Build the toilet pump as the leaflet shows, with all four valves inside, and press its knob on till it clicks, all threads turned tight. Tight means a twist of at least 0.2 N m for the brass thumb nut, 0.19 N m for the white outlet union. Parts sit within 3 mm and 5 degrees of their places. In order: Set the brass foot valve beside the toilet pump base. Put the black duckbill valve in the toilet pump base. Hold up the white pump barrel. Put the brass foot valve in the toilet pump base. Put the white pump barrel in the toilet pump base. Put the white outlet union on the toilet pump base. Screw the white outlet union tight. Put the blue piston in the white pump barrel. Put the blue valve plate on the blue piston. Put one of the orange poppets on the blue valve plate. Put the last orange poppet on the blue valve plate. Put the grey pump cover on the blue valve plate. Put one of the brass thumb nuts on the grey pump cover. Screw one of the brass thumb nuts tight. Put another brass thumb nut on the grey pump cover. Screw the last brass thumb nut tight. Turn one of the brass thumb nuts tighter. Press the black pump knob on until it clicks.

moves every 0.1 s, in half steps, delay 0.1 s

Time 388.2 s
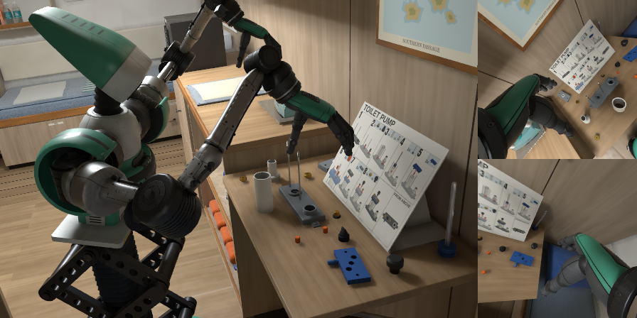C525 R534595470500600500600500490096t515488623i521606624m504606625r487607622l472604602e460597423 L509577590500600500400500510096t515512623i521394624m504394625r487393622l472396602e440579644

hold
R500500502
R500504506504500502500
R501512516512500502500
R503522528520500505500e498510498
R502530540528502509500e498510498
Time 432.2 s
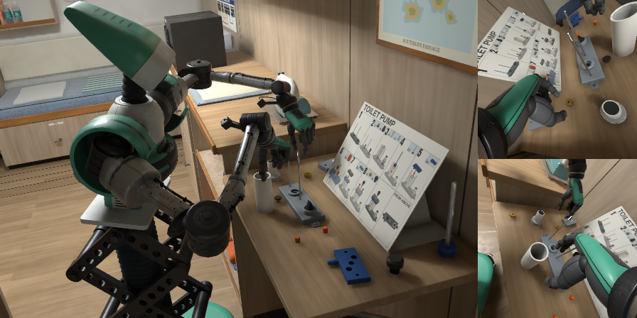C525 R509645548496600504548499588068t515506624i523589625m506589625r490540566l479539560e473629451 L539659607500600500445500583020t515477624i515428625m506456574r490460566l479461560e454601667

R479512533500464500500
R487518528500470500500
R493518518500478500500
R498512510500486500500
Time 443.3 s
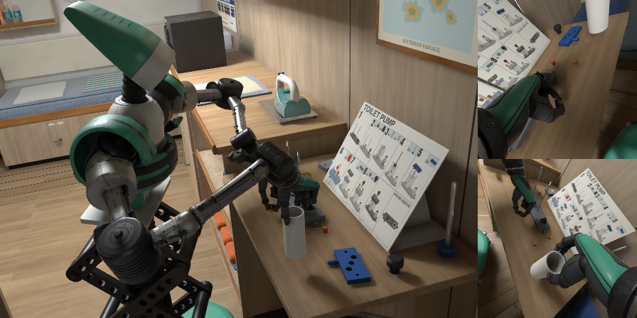C525 R521642481497600504558498582046t515515624i524576625m506575625r490542556l478542551e439618421 L509676542491597479410501543004t515467624i516441625m506456565r490458558l478459553e480617647

L494506488478476509500
L496504492482480507500
L496500496488486504500
L500498500494492502500
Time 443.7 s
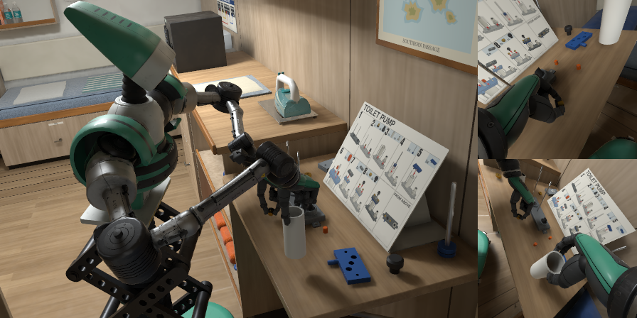C525 R521642481497600504558498582046t515515624i524576625m506575625r490542556l478542551e439618421 L508677540490593465405501530004t515467624i516441625m506456565r490458558l478459553e478620648

L500498500496496500500
L500500500498498500500
hold
hold
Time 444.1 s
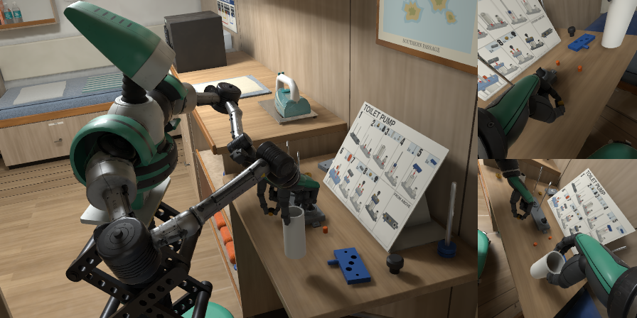C525 R521642481497600504558498582046t515515624i524576625m506575625r490542556l478542551e439618421 L508677540491593464404501528004t515467624i516441625m506456565r490458558l478459553e478620649

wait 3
L500500500
L500504500
L500508500
L500510500
L500510500
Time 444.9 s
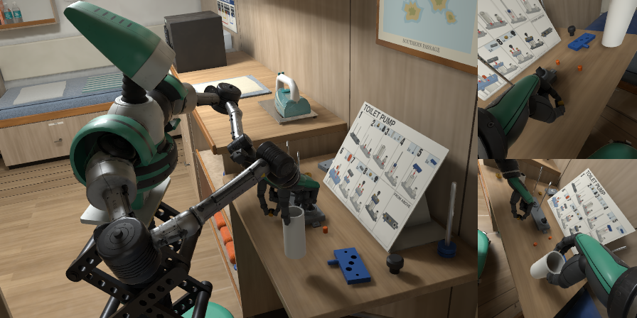C525 R521642481497600504558498582046t515515624i524576625m506575625r490542556l478542551e439618421 L508678540491593464404501528004t515467624i516441625m506456565r490458558l478459553e478621648

L498510500
L498510500
L500508500
L500506500
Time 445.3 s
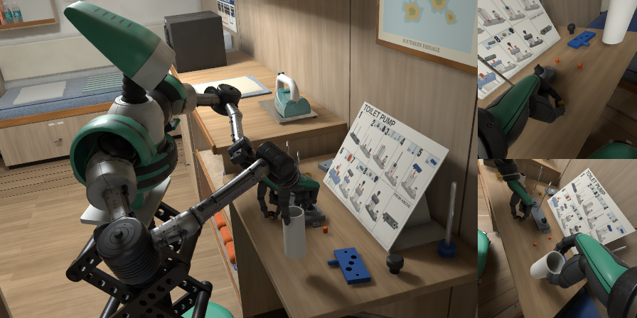C525 R521642481497600504558498582046t515515624i524576625m506575625r490542556l478542551e439618421 L508680540490593464404501528004t515467624i516441625m506456565r490458558l478459553e477622648

hold
Lt502494498
hold
hold
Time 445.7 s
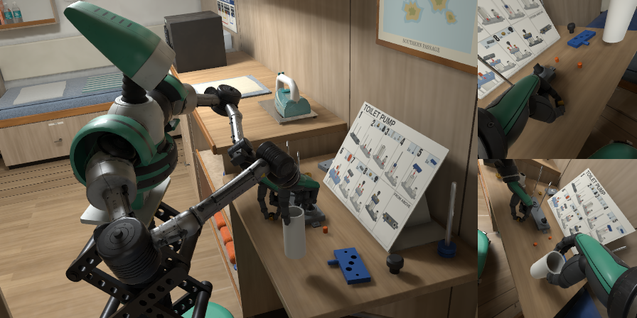C525 R521642481497600504558498582046t515515624i524576625m506575625r490542556l478542551e439618421 L508681540491593464404501528004t516467624i516441625m506456565r490458558l478459553e477622648

Lt500497499i500502499
Lt499500500i500501500
Lt499501500i500499500
L500498502t500502500i500499500
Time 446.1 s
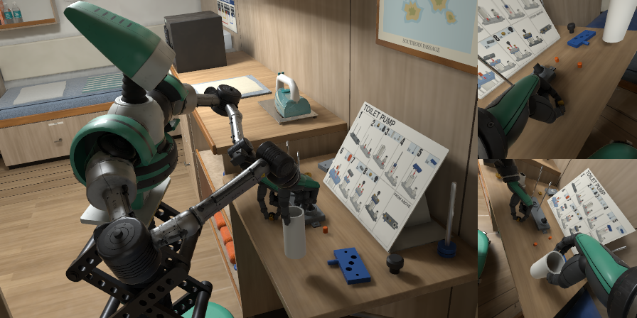C525 R521642481497600504558498582046t515515624i524576625m506575625r490542556l478542551e439618421 L508681540491593464404501528005t516467624i516440626m506456565r490458558l478459553e477622648

Lt500502500i500498500
Rt500521496 Lt500503500i500497500
Lt499508500i499491500m500501503r500500502l500501502
L500496498t499508500i499491500m500501505l500501504
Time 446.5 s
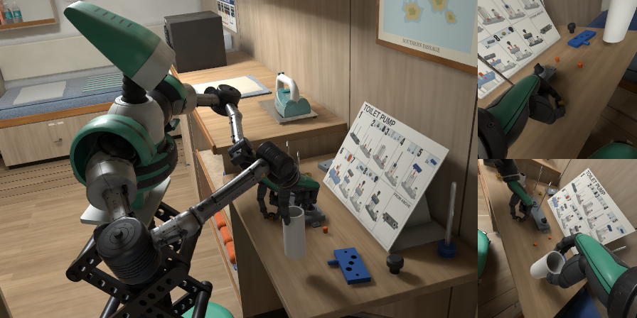C525 R521642481497600504558498582046t515515624i524576625m506575625r490542556l478542551e439618421 L508681540491593464404501528009t516470624i516437625m506456565r490458558l478459553e477622648

L500488498504500500500m500500504r501503504
L498480498508500498500m500499504r500502504l500500503
L498482498514500497500m500499503
L498488498518500495500m500500502r500500502l500500502
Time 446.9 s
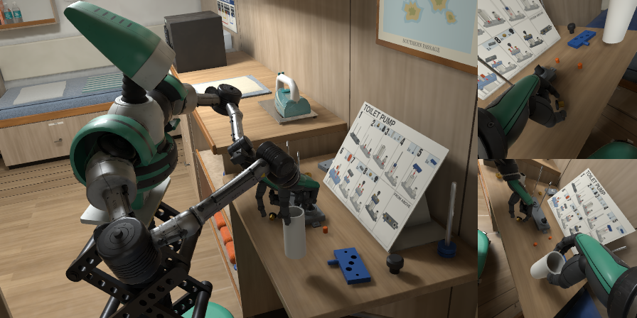C525 R521642481497600504558498582046t514515624i524576625m506575625r490542556l478542551e439618421 L508678540491594467404501528020t515477624i515429626m506456570r490461563l478460557e479621647

L498492496520500495500m500500502r500500502
L498492496520500495500m500500502l501500501
L498494496520500495500e527490469
L498494496518500495500m500500502r500499501l501501501
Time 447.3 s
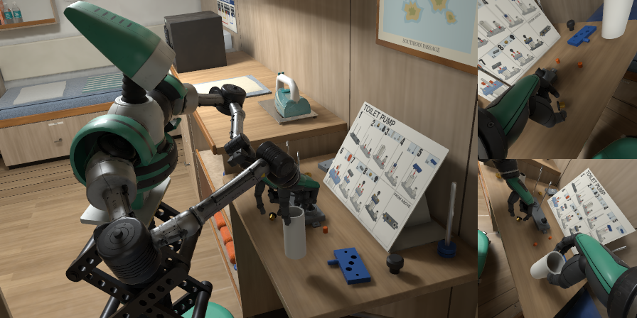C525 R521642481497600504558498582046t514515624i524576625m506575625r490542556l478542551e439618421 L508677539495598480404500528020t515477624i515429626m506456573r490460565l478460559e484620641

L500494496518500495500
L498498496520500495500
L498498496520500495500
Rt502521496 L498498496520498495500
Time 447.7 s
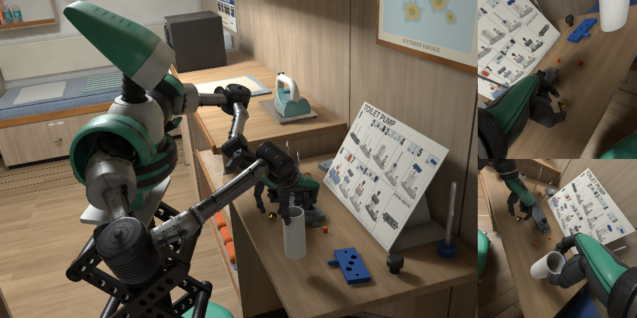C525 R521642481497600504558498582046t514515624i524576625m506575625r490542556l478542551e439617421 L508676539498600493404500528020t515477624i515429626m506456574r490460566l479461559e489619634

L500496498520498495500
L498498496520500495500
L498498496520500495500
L498498496520500493500
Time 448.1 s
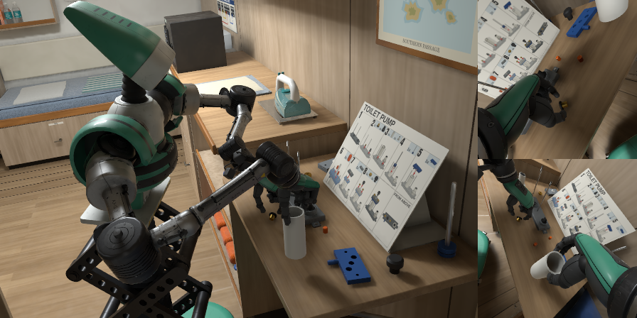C525 R521642481497600504558498582046t514515624i524576625m506575625r490542556l478542551e439617421 L508676539502600506404500527020t515477624i515429626m506456574r490460566l479461560e493619627

L498498496518500495500
L498498496518500495500e518490461
L500500496520500495500
L498500496520500495500
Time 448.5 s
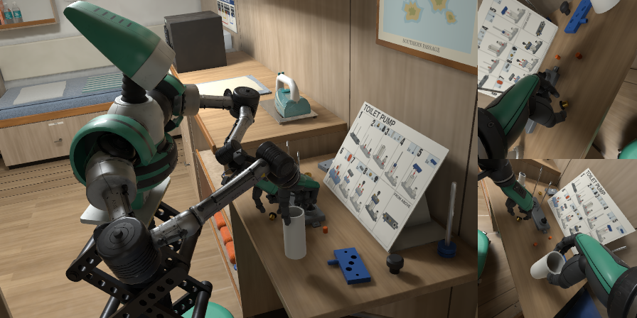C525 R521642481497600504558498582046t514515624i524576625m506575625r490542556l478542551e439618421 L508676539505598518404500527020t515477624i515429626m506456574r490460566l479461560e495618621

L498500496520500495500
Rt503521496 L498500496520500495500
L498500496518500495500
L498500496518500495500
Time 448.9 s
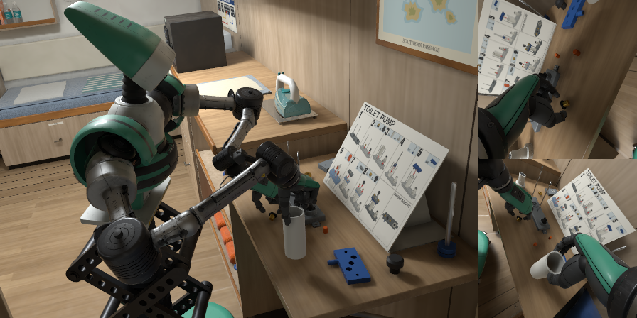C525 R521642481497600504558498582046t515515624i524576625m506575625r490542556l478542551e439618421 L508676538509594533404500527020t515477624i515429626m506456574r490460566l479461560e498617611

L498502496520500495500
L498502496520500495500
L498500496520500495500e506488460
L498500498518500495500e506480460
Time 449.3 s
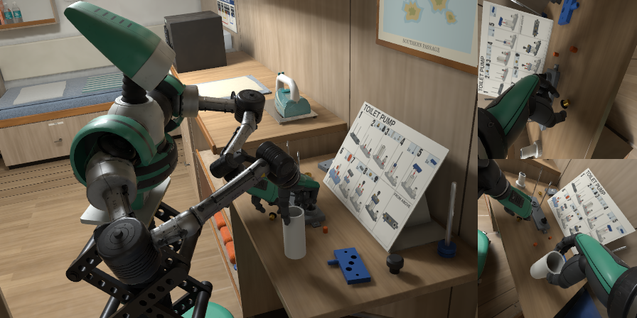C525 R521642481497600504558498582046t515515624i524576625m506575625r490542556l478542551e439618421 L508676538512589544404500527020t515477624i515429626m506456574r490460566l479461560e499617606

L500500498518500495500e506478458
L500502496520500495500
L500502496520500495500e502490458
L498502496520500495500
